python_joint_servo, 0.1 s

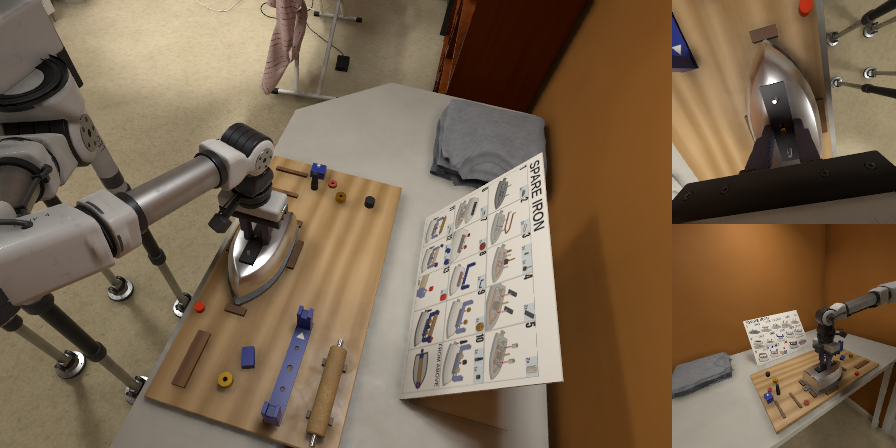R joints 64 108 -89 137 -76 78 162, 566 31 99, 0 -1 -100, -100 1 0, 28. Torso joints 599. Base. Camera 786 -374 752, -10 59 -80, 96 27 7
arm.servo_j([1.115, 1.892, -1.555, 2.387, -1.334, 1.358, 2.830])
arm.gripper.move(0.028)
torso.move(0.599)
base.move(0.000, 0.000, 0.000)

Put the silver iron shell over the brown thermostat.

arm.servo_j([1.108, 1.883, -1.585, 2.391, -1.363, 1.343, 2.838])
arm.gripper.move(0.017)
